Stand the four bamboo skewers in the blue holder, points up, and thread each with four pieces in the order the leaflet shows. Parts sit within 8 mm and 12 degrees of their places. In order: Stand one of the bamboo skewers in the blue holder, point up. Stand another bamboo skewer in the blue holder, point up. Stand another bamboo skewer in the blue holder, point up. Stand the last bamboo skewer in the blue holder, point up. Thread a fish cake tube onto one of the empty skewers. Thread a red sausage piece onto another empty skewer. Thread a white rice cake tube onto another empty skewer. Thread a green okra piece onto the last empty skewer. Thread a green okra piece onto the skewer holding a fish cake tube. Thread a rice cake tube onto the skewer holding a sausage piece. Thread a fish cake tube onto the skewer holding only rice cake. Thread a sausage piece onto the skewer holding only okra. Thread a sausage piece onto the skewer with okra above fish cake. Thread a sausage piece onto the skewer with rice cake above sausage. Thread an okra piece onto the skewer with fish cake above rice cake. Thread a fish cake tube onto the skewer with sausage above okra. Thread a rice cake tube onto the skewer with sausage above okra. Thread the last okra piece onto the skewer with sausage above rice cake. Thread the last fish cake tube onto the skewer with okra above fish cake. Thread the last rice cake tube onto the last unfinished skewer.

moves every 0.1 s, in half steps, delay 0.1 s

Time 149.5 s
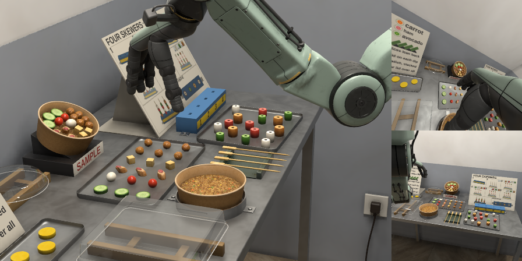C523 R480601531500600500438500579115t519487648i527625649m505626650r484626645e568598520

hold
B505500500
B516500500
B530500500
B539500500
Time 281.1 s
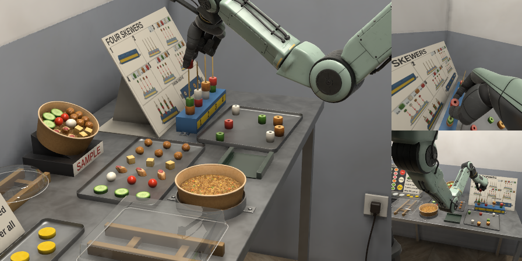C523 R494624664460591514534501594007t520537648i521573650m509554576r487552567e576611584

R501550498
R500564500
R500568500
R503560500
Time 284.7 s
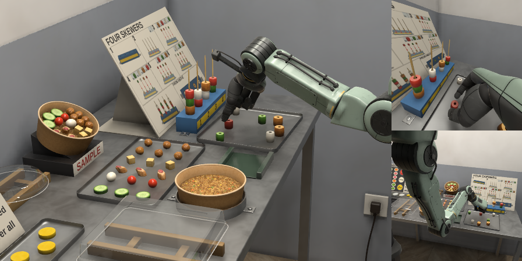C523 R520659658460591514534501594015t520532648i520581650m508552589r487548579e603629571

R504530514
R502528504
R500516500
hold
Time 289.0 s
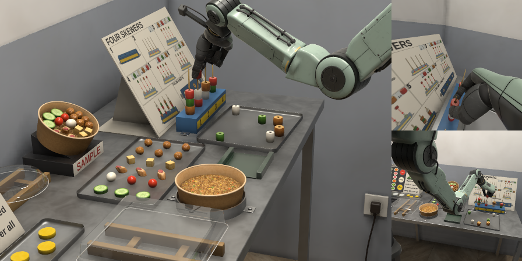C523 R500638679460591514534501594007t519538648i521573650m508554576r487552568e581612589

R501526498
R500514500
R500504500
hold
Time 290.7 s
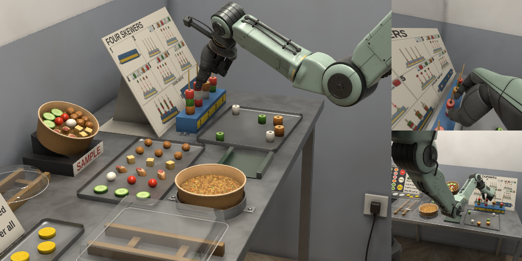C523 R508641676460591514534500594016t519532649i520579650m508554580r487550573e587618586

R581534474m500499507r500499506
R583542475m500500506
R583544475r500500502
R580544475m499500503
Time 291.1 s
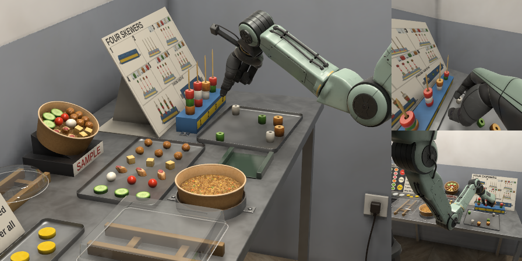C523 R524648671460590514534500594014t520533649i520580650m508553587r487548578e602627577

R576542477r500500501
R569536479
R551528485
R530518491
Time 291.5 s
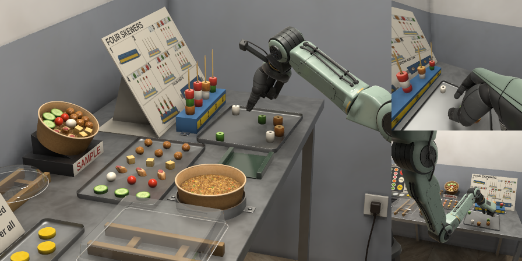C523 R541657666460590514534500594014t520533649i521580650m508552589r487548580e614633568

R514510496
R507504498
hold
hold
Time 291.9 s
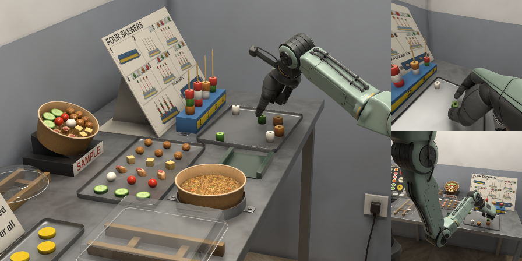C523 R544658665460591514534501594014t519533649i521580650m508552589r487548580e616633567

R500502503
R505512509
R508524515
R507530511
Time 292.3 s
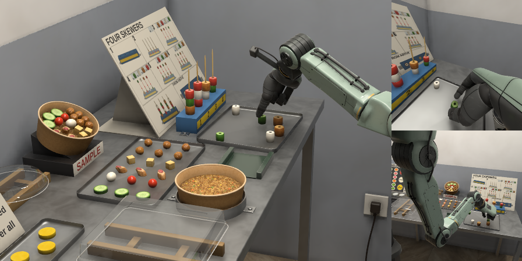C523 R544661667460591514534501594014t519533649i521580650m508552589r487548580e616633567

R503528503
R501518498
hold
hold
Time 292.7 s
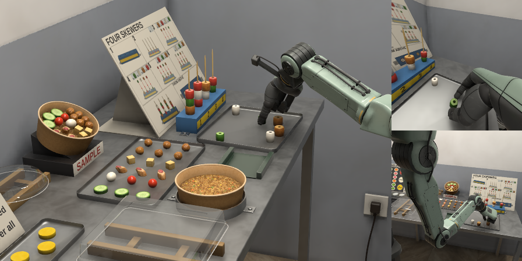C523 R545665668460591514534501594014t519533649i521580650m508552589r487548580e617633567

R499500502t500502500i500497500
Rt500505500i500494500
R500500500
Rt500504500i501494500
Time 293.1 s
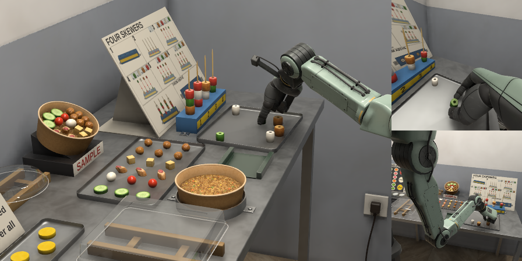C523 R545665668460591514534501594008t520537649i521575650m508552589r487548580e617633567

Rt500504500i501494500
R500496500t500503499i501495499
R500478500t500509497i501491496m500500497r500500497
R496454502t501515495i502486494m501500496r500500496
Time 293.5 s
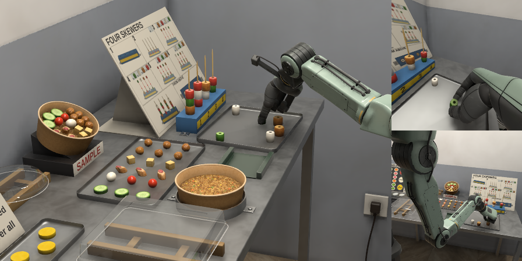C523 R545663668460591514534501594006t519537649i521572650m507553589r487548579e616633567

R487430510t502516495
R478418518m500500496r500500497
R462418531i502486496m500500496r500500497
R450426539t502514496m500500496r500500497
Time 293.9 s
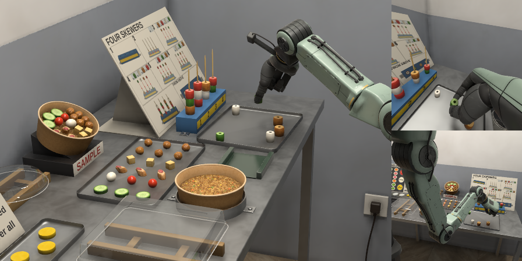C523 R538644673460591514534500594005t520539648i521572650m508553583r487548574e609630575

R442432545m500500496r500501497
R439434548m500500496r500501497
R439436548
R438438547m500500497r500501497
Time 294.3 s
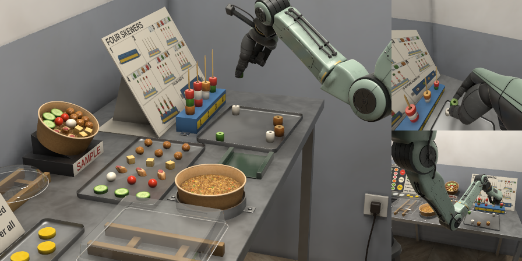C523 R526631682460591514534501594005t520539648i521572650m508553579r487549571e595620589

R437444544
R440454541m500501498r500501498
R454470527
R472486515
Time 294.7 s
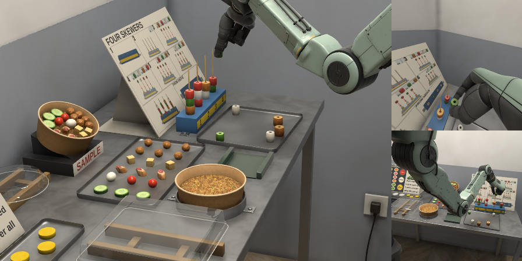C523 R513621691460591513534501594005t520539648i521572650m508554576r487551568e584609598

R484496507
R492498504
R495498503
Rr500501499
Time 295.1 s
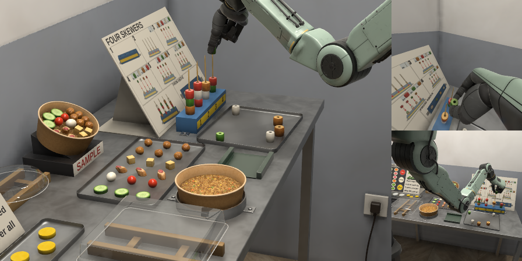C523 R511621692460591514534501594005t520539648i521572650m508554576r487551568e582607599

hold
hold
hold
R485500506
R474502512
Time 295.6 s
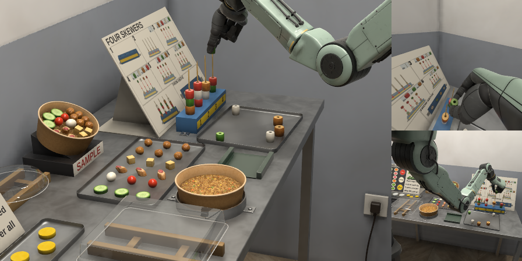C523 R509621693460591514534501594005t520539648i521572650m508554576r487552567e581606600

R475508511
R484512507
R495518503
R503528500
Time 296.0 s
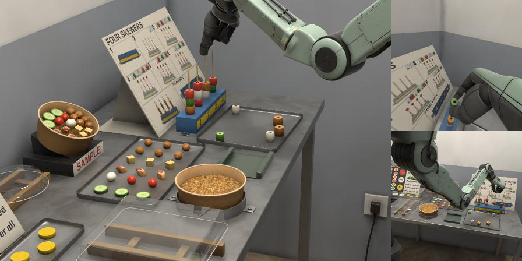C523 R506624694460591514534501594005t520539648i521572650m508554576r487552567e579604600

R504546498
R501562498
R501564498
R501558498
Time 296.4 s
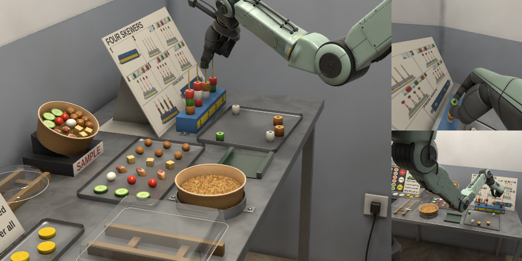C523 R506636694460591514534501594005t520539648i521572650m508554576r487552567e582608598

R501542498
R501526498
R501514498
hold
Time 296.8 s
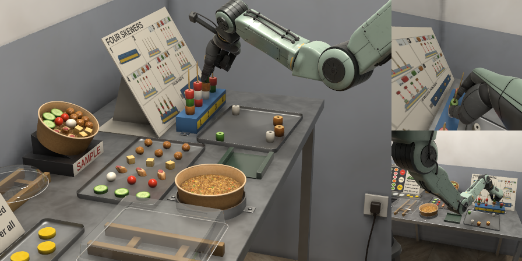C523 R506643694460591514534501594005t520539648i521572650m508554576r487552567e583609597

hold
Rt502510497i502489496
R500500500t501504499i501496499
Rt500499500i500501500
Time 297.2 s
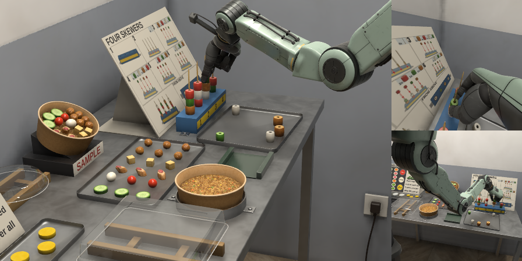C523 R506643694460591514534501594006t520538648i521572650m508554576r487552567e583609597

hold
Ri500501500
Rt500499500
Rt500497500i500503500
R501498498t500493500i499508500m500499503r500499504
R515486494t500493500m500497505r500498506
